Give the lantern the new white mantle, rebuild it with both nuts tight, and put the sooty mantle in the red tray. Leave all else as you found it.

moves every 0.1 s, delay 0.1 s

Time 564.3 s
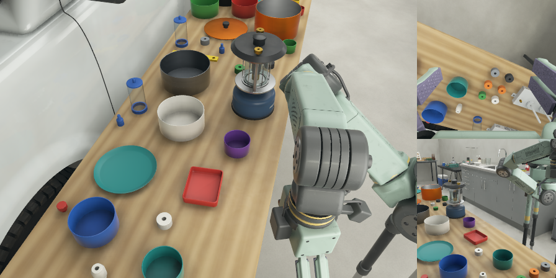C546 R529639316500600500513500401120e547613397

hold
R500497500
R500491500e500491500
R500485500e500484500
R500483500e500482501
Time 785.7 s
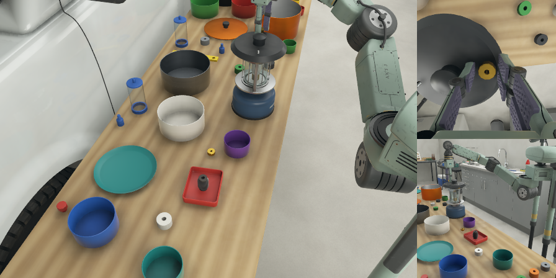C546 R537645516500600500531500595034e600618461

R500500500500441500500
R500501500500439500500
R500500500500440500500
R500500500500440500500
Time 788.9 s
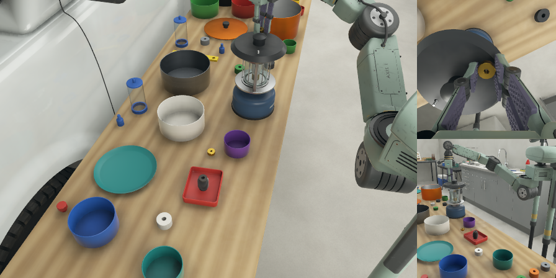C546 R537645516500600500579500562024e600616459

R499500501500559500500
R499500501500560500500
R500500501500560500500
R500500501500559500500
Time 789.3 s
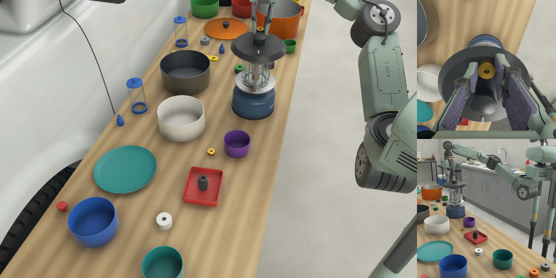C546 R537645516500600500598500482024e600613458

R500500501500560500500
R500500501500559500500e500495497
R500500501500560500500e501499499
R500500501500560500500
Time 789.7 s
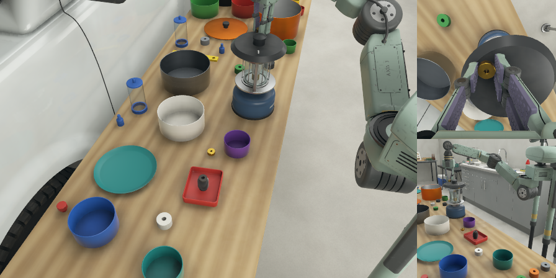C546 R537645516500600500554500416024e600611457

R500500501500560500500
R500500501500552500510
R500500501500513500500
R500500500500470500500
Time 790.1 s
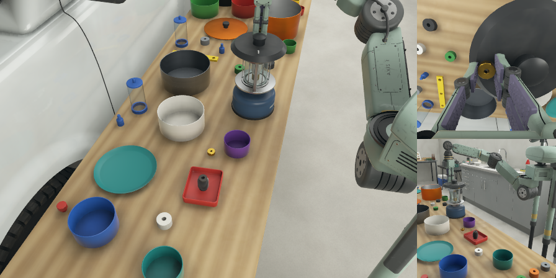C546 R537645516500600500476500403025e600609456

R500500500500446500500
R500500500501441500500
R500500500501441500500
R500500500500441500500
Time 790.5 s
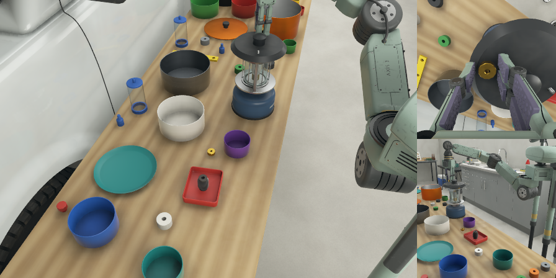C546 R537645516500600500533500406034e600611457

R500500500500441500500
R500500500500440500500
R500500500500440500500
R500500500501441500500
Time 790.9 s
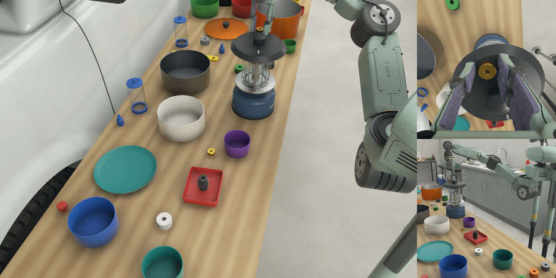C546 R537645516499600500592500461034e600614459

R499501499501441500500
R500501499500441500500
R500500499500441500500
R500500500500441500500
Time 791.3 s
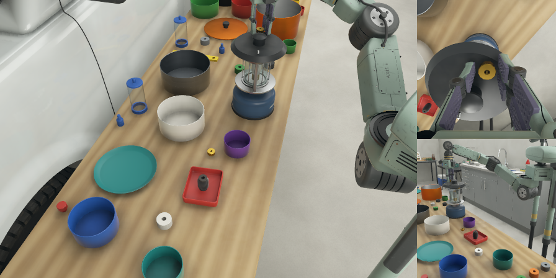C546 R537645516499600500591500542034e600617460

R500500500500441500500
R500500500500440500500
R500500500501440500500
R500500500501440500500
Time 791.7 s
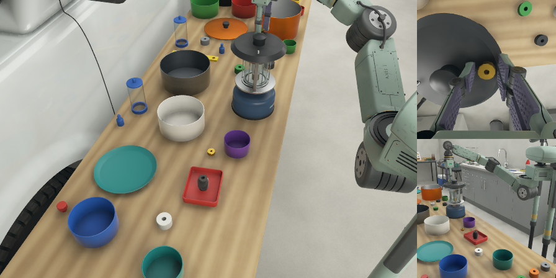C546 R537645516500600500530500596034e600619461

R501500500500441500500
R500500500500441500500
R500500500500441500500
R500500500500441500500
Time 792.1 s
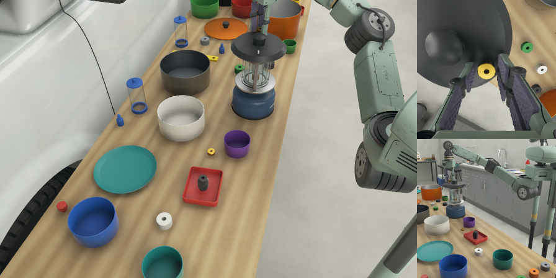C546 R537645516499600500449500586034e600621462

R500500500500441500500
R500500501501441500500
R500500500501441500500e502496498
R501500500500440500500
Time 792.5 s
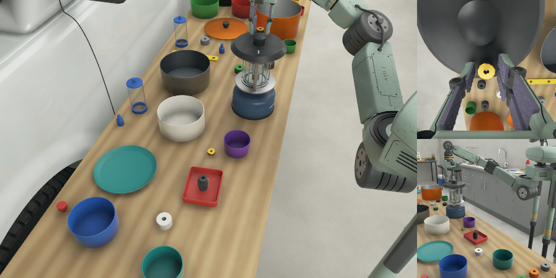C546 R537645516499600500402499520034e599623463

R501499500500439500500
R500500500500444500500
R499501501501465500500
R499500500500486500500
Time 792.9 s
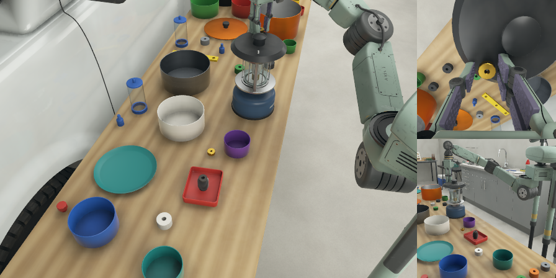C546 R537645516500600500419499441034e599622462

R500500500500497500500
hold
hold
R500499500500522500488
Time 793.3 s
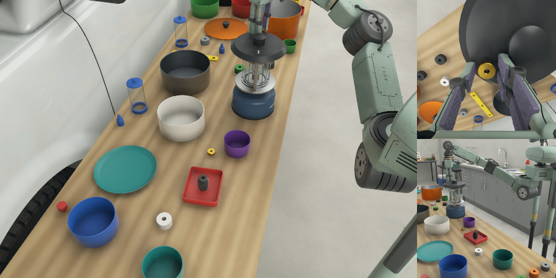C546 R537645516500600500427500431034e599623463

R500499499500544500500
R501499499500556500500
R501500500500555500500
R500500500500555500500
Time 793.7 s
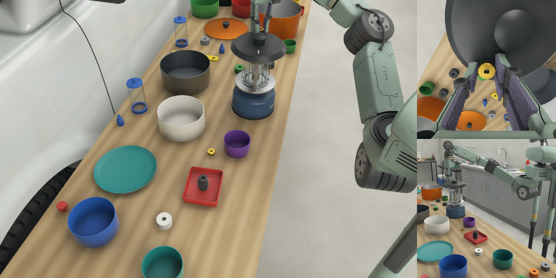C546 R537645516499600500404500473024e600622462

R500500500499556500500
R500500500499556500497
R500500500500556500500
R500500500500556500500
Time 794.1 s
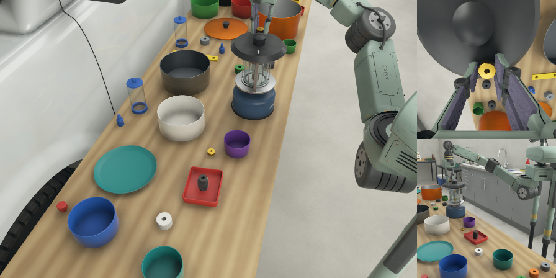C546 R537645516500600500413500549024e600620461

R500500500500556500500
R500500500500555500500
R500500500500555500500
R500500500500556500500
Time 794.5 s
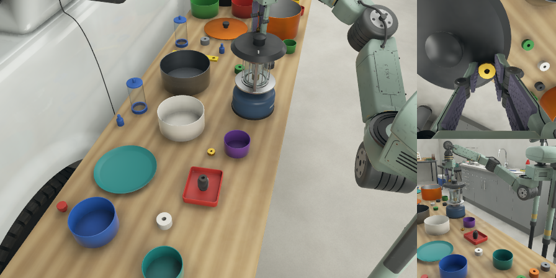C546 R537645515500600500472500596024e601618460

R500500500500556500500
R500500500500555499500
R500500500500556500500
R500500500500556500500
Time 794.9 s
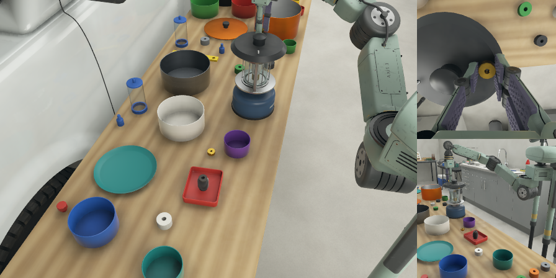C546 R537645515500600500548500588024e601616459

R500500500500555500500
R500500501499556500500
R500500501500555500500
R500500500500555500500
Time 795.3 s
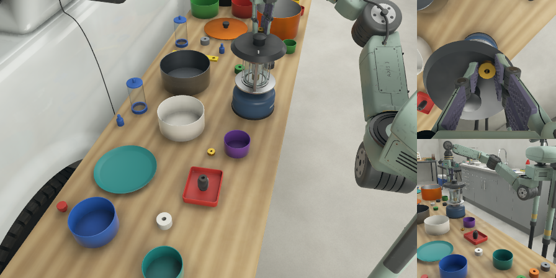C546 R537645516500600500596500528024e600613458

R501500500500555500500
R501500500500556500500e500497499
R501500500500555500500
R501500500500556500500e500499500
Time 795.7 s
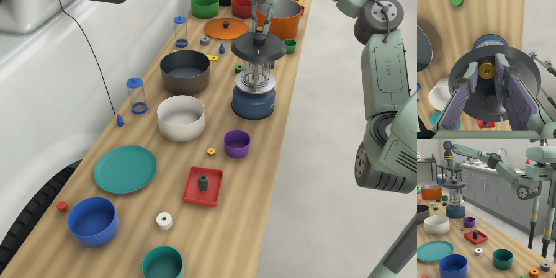C546 R537645516499600500592501462024e600611456

R501500500499555500500e499503502
R501500500499556500500
R501500500500556500500
R501500500500555499500
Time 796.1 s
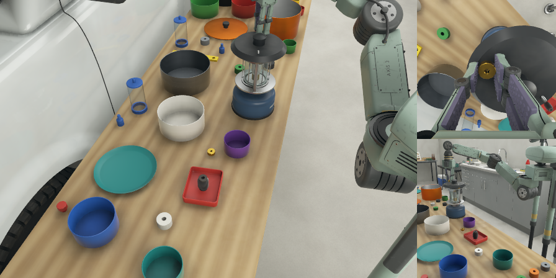C546 R537645516499600500529500404024e600611457

R501500500500549499510
R500500500500511500500
R500500500500469500500
R500500500500445500500
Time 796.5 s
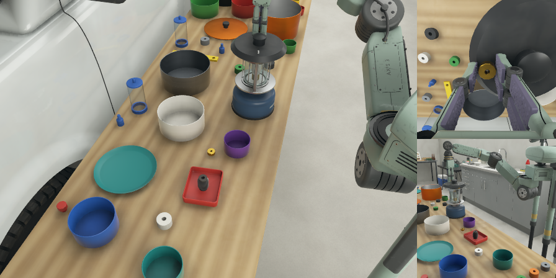C546 R537645516500600500470500405027e600609455

R499500500500441500500
R500500500500440500500
R500500500500441500500
R500501500500440500500
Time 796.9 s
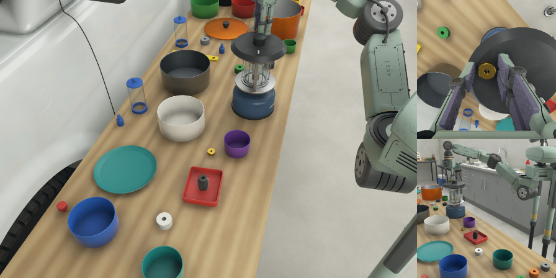C546 R537645516500600500550500414034e600612457

R499500499500441500500
R499500500500441500500
R500500500500440500500
R500500500500440500500
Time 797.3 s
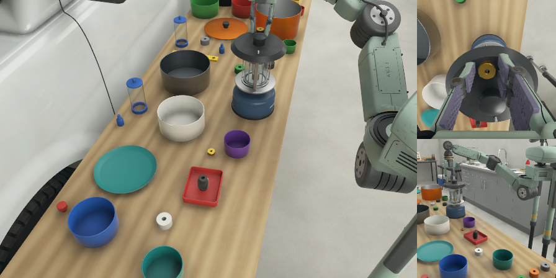C546 R537645516500600500598500480034e600615459

R500500500501441500500
R500500499501441500500
R501500499500441500500
R500500500500440500500
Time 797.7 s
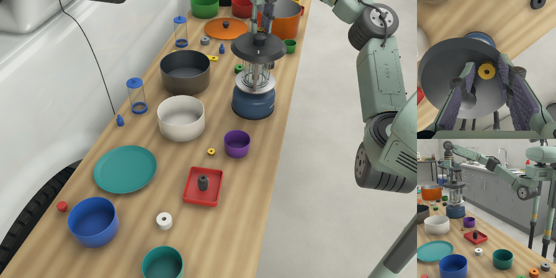C546 R537645516500600501580500559034e600617460

R500500500500440500500
R500500500500441500500
R500500500500441499500
R500501500500441500500
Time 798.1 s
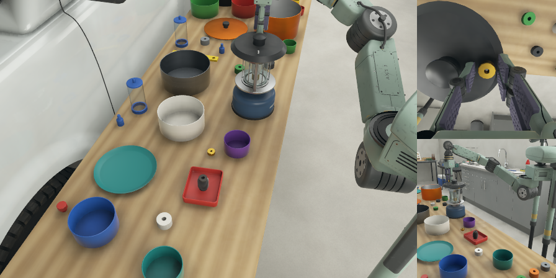C546 R537645516500600500509500600034e600620461

R499500500500440500500
R501500500500441500500
R500500500500442500500
R500500500500441500500
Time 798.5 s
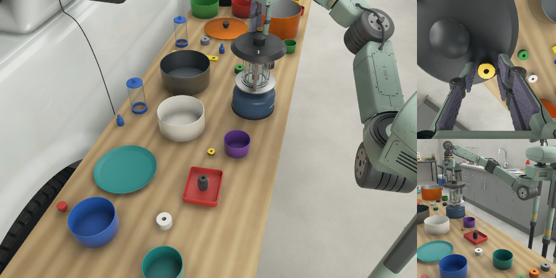C546 R537645516500600500432500573034e600621462

R500500500500441500500
R500500500500440500500e501497499
R500500500500440500500
R500500500501440500500
